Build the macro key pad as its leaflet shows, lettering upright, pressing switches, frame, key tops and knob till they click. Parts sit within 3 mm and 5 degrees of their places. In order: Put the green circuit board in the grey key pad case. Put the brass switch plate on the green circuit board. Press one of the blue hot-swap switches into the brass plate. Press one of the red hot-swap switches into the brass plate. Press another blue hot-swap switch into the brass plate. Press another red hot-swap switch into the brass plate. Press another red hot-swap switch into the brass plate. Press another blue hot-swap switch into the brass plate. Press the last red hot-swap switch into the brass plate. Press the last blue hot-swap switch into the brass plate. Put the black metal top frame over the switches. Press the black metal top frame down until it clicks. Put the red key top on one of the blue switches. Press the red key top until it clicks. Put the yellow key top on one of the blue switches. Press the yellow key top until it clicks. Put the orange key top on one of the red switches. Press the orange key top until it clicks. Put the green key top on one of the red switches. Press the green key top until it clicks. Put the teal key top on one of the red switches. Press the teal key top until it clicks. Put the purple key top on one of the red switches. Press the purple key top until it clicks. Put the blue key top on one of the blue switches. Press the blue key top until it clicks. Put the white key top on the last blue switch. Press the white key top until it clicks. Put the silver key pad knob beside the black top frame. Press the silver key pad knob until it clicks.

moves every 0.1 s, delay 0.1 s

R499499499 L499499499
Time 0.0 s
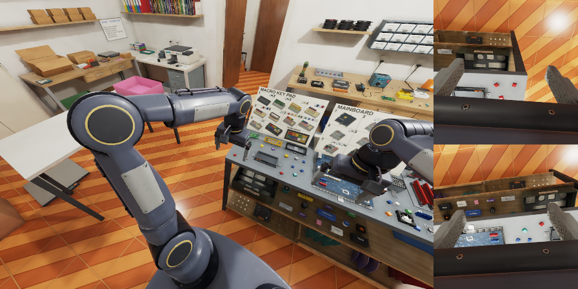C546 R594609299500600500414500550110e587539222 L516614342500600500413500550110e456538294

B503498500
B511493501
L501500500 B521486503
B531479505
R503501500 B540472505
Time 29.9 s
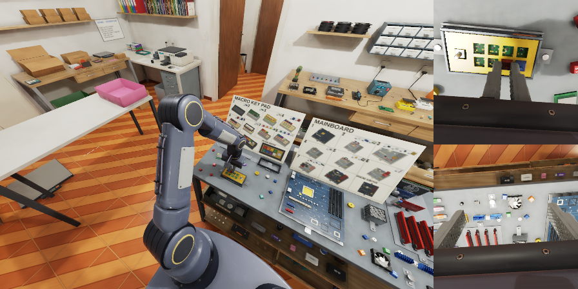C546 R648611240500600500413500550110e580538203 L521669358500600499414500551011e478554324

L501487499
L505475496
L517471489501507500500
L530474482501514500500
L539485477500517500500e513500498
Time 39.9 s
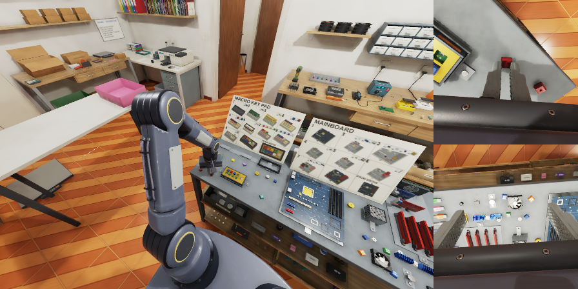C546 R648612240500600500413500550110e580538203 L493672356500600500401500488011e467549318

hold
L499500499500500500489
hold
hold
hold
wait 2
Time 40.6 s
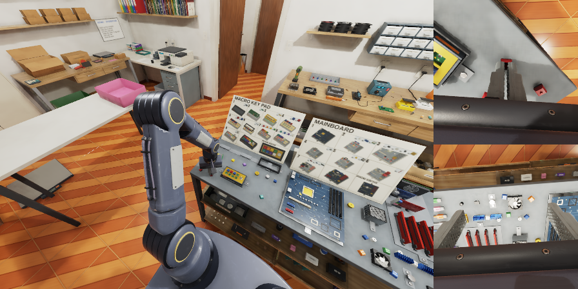C546 R648612240500600500413500550110e580538204 L493673356500600500401500488003e468550319

hold
hold
L500489500
L502476500
L510465499500503500500
L521464497500509500500
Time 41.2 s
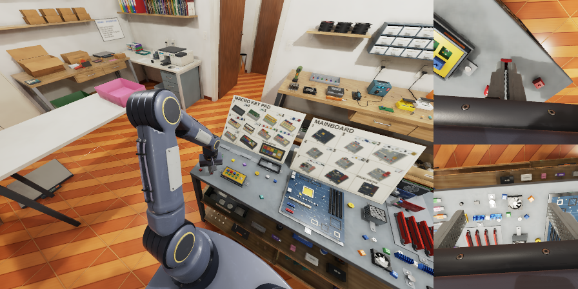C546 R648612240500600500413500550110e580538203 L494666356500600500401500488003e466548316

L533474496500517500500
L542487496500524500500
L547495496500526500500
L548499496500526500500
L545504496500525500500
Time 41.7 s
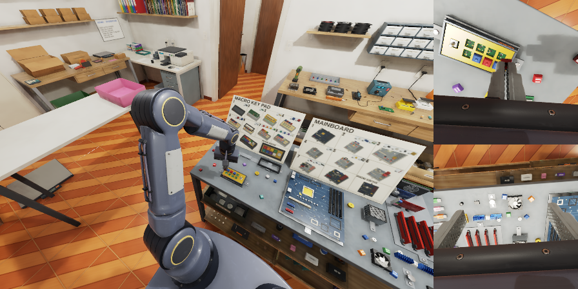C546 R648612240500600500413500550110e580538204 L515657354500600500403500525003e470546314

L542509496500524500500
L526515497500515500500e517513515
L510519498
L501513499
hold
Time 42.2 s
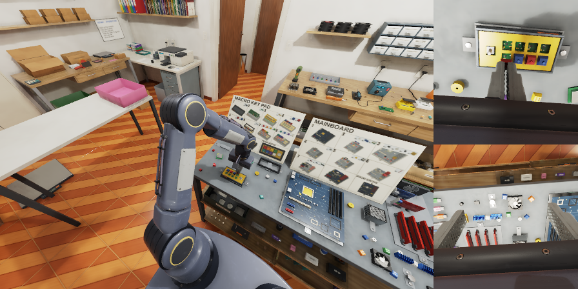C546 R648612240500600500413500550110e580538203 L530664353499600500414499551003e481552321

hold
L499499500
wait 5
L498505500500500499500
L498510500
L498511500
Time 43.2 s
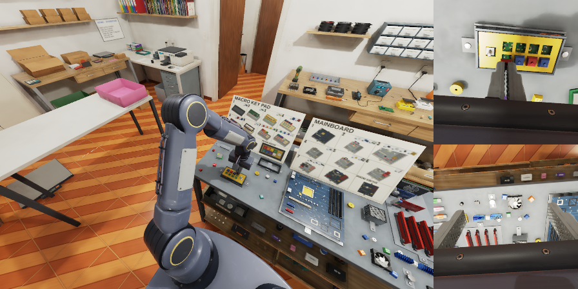C546 R648612240500600500413500550110e580538203 L530665353500600500414500551003e481553322

L499510499
L499510499
L499510499
L499510499
hold
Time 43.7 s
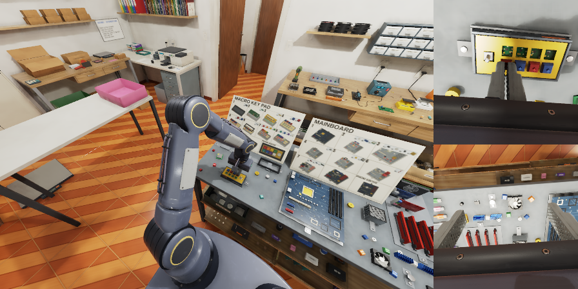C546 R648612240500600500413500550110e580538204 L530669354500600500414500551003e483555324

hold
hold
L499505499
L499500499500500500510
L499499499500500500508
hold
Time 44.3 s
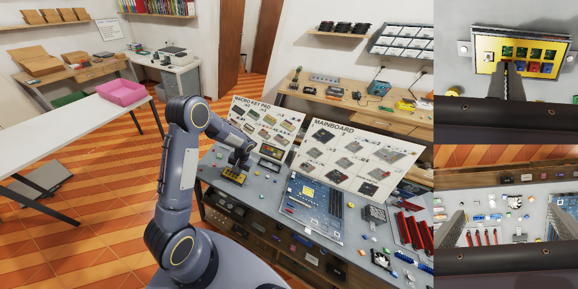C546 R648612240500600500413500550110e580538204 L529669353500600500414500551003e483554323

hold
hold
hold
L498497500
L497487500
L494477500
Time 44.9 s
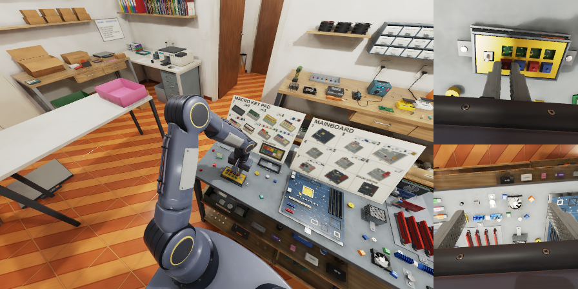C546 R648612240500600500413500550110e580538203 L529668353500600500414500551011e482554323

L482473503500502500500
L468475506500504500500
L456484509500505500500
L452494510500506500500
L450500510500506500500
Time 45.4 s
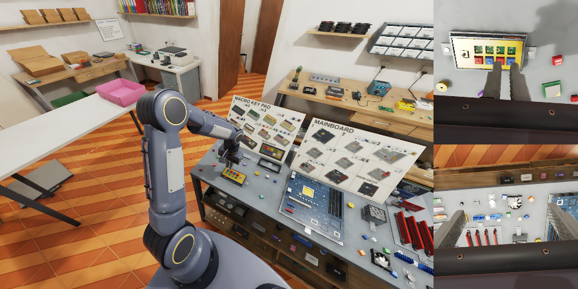C546 R648612240500600500413500550110e580538204 L515657356500600500417500556011e470548317

L450500510500506500500
L451500510500506500500
L451500509500505501500
L452504509500505501500
L456510508500505500500
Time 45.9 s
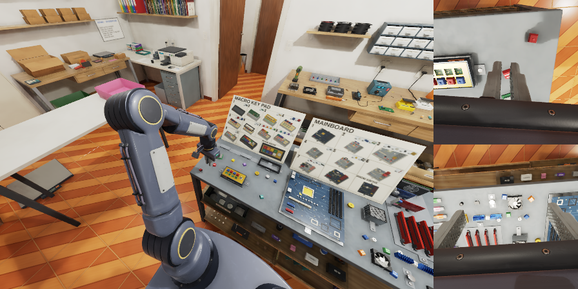C546 R648612240500600500413500550110e580538204 L488657362500600500423500564011e457546313

L471517505500503500500
L488519502
L497513500
hold
hold
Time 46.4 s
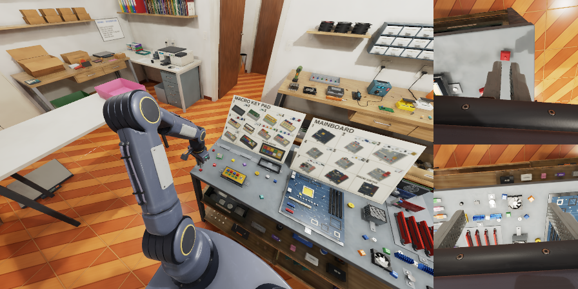C546 R648612240500600500413500550110e580538203 L478665364500600500426500567011e454549316

hold
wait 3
L501500499
hold
hold
hold
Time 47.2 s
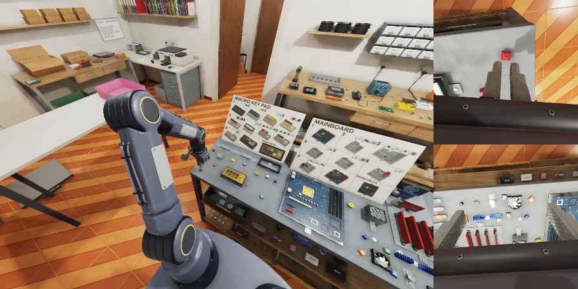C546 R648612240500600500413500550110e580538203 L479665364500600500426500567011e454549316

L499509499500501500500
L500519500
L500521500
L499515500
L499507498
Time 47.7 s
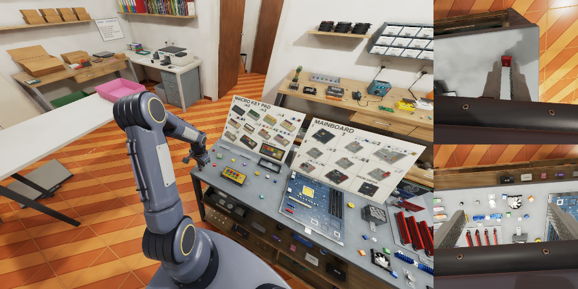C546 R648612240500600500413500550110e580538203 L479672364500600500427500568011e455552320

hold
L500500499
L499500500500500500489
hold
hold
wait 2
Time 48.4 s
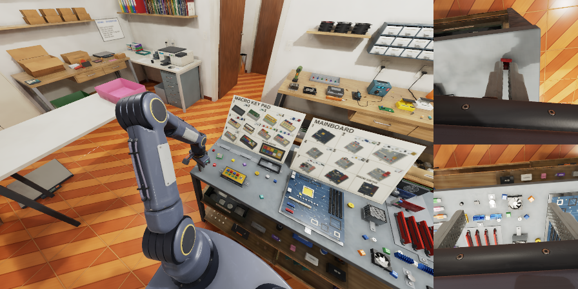C546 R648612240500600500413500550110e580538204 L479673364500600500427500568004e455553321

hold
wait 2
L500488499
L502476499
L510466497500499500500
L521464495500497500500
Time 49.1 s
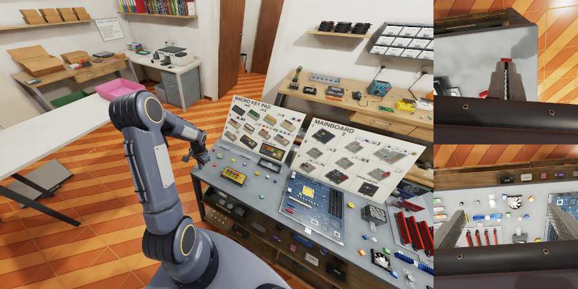C546 R648611240500600500413500550110e580538203 L480666363500600500426500568003e455550318

L533474492500494500500
L543486491500492500500
L547495490500492500500
L548499489500492500500
L545504490500492499500
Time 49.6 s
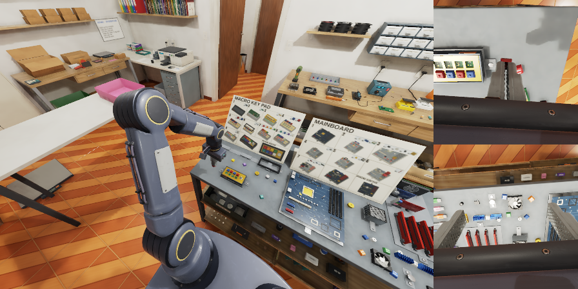C546 R648612240500600500413500550110e580538203 L500657359499600500419500558003e461547314

L541509491500493499500
L527516494500496499500
L512519496500498500500
L502513498
L499504499
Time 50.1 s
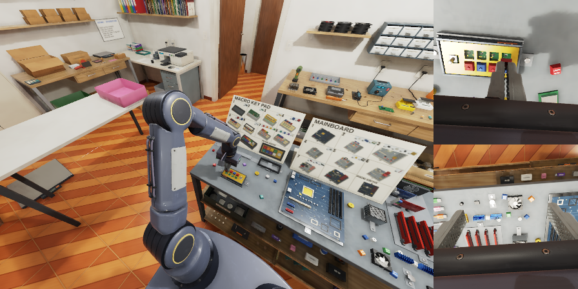C546 R648612240500600500413500550110e580538203 L515664356499600500414500551003e472550319

hold
hold
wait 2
L499505500
L499510500
L499512500
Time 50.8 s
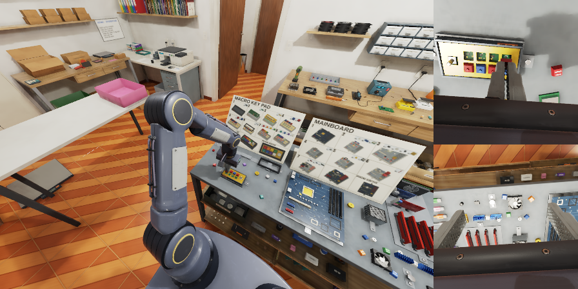C546 R648612240500600500413500550110e580538204 L515665357500600500414500551003e473551320

L499511500
L499510499
L499510499
L500510499
hold
